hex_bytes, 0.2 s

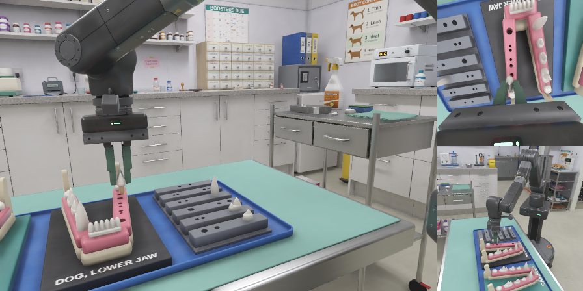R -192 172 534, 0 100 0, -93 0 -37, 15. Base. Camera 269, 0 21 98, 100 2 0

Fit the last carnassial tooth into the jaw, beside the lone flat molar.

7F782E81A80280185AFFF800800800
